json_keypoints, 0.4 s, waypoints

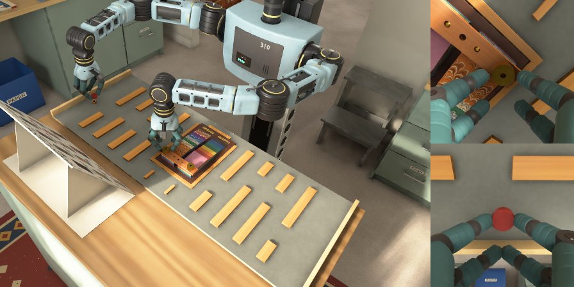R 514 -446 78, 0 -8 -100, 100 1 0, 18, tips 18 -16 131, 19 18 131, -19 6 127, -19 -7 127. L 511 -60 68, 0 0 -100, 66 -75 0, 28, tips 18 22 131, 19 -22 131, -19 -22 131, -19 22 131. Base. Camera 1045 509 862, -58 -40 -71, -62 78 6
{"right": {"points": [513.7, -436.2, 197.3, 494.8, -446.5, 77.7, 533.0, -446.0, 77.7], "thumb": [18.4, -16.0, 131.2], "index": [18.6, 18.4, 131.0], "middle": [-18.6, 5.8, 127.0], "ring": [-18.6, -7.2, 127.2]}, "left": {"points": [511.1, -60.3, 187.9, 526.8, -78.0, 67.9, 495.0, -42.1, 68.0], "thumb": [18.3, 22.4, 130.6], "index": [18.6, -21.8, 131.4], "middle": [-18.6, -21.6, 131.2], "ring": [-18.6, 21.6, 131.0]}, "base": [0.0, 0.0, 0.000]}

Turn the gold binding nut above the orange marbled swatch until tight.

{"right": {"points": [513.7, -436.4, 197.1, 502.0, -446.6, 77.5, 525.5, -446.2, 77.5], "thumb": [18.4, -5.2, 126.9], "index": [18.6, 1.7, 124.9], "middle": [-18.6, 2.1, 125.1], "ring": [-18.6, -3.3, 125.1]}, "left": {"points": [530.0, -66.5, 187.3, 553.0, -61.8, 67.3, 506.5, -70.9, 67.4], "thumb": [18.2, 22.4, 130.6], "index": [18.6, -21.9, 131.3], "middle": [-18.6, -21.6, 131.0], "ring": [-18.6, 21.6, 130.8]}, "base": [0.0, -0.5, 0.000]}
